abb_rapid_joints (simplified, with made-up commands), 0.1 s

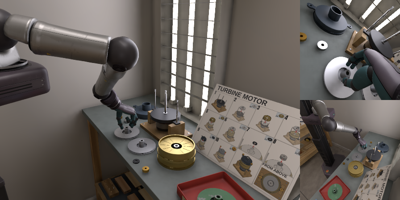R joints 49 102 50 102 23 -61 -68, 519 -25 42, 0 1 -100, 92 -39 0, 33, tips 14 23 125, 24 70 126, 6 71 126, -10 40 66, -21 39 60. Torso joints 907. Base. Camera -192 -754 572, 72 59 -37, 63 -78 -1
MoveAbsJ [48.8,102.1,50.1,101.8,22.7,-61.2,-68.3], v10, fine, tool0;
g_MoveTo 32.6;
Set_thumb [14.5,22.8,124.6];
Set_index [23.7,70.3,125.6];
Set_middle [6.0,70.6,125.8];
Set_ring [-10.3,40.5,66.1];
Set_little [-21.3,38.9,59.6];
Set_torso [907.4];
Set_base [0.0,0.0,0.0];

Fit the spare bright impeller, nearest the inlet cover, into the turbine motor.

MoveAbsJ [48.6,103.6,49.4,100.3,21.3,-60.6,-67.9], v80, fine, tool0;
g_MoveTo 33.0;
Set_thumb [14.5,22.9,124.6];
Set_index [23.7,71.2,125.6];
Set_middle [5.9,71.5,125.8];
Set_ring [-10.4,40.5,66.2];
Set_little [-21.6,39.5,58.9];
Set_base [-0.1,0.1,0.0];
